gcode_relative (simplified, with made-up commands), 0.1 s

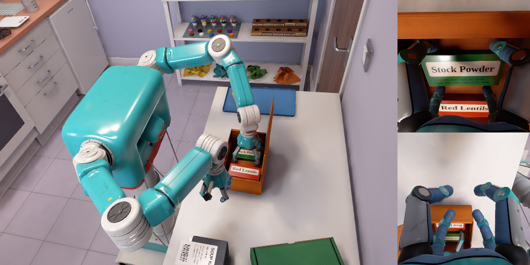R 425 -220 137, 1 0 -100, -69 73 0, 45, tips 0 -29 123, 29 0 123, 0 29 123, -29 0 123. L 486 54 15, -1 0 -100, 73 68 0, 96, tips 0 55 123, 54 0 123, 0 -55 123, -56 0 123. Base. Camera 592 -751 973, -25 66 -71, 96 24 -11

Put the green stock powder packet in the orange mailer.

T1 G91 G1 X0.0 Y0.0 Z0.0 A0.0 B0.0 C0.0 S45.0
T2 G91 G1 X0.1 Y0.2 Z5.3 A0.0 B0.0 C0.0 S96.2
